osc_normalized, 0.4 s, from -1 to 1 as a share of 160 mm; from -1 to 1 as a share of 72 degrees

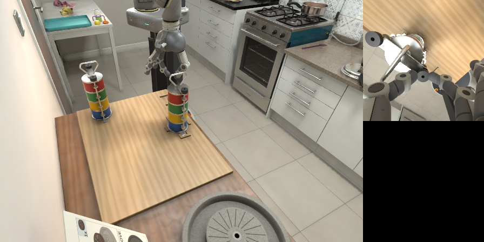R 462 501 256, 0 0 -100, 16 -99 0, 20, tips 0 -24 175, 30 99 175, 0 20 176, -30 100 174. Base. Camera 1110 1020 701, -62 -45 -64, -59 80 1

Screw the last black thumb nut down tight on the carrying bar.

[0.000, 0.000, -0.003, 0.000, 0.001, 0.268, 0.68, 0.000, -0.067, 0.018, 0.000, 0.043, -0.024, 0.000, 0.092, 0.032, 0.000, 0.021, -0.007, 0.000, 0.000, 0.000]
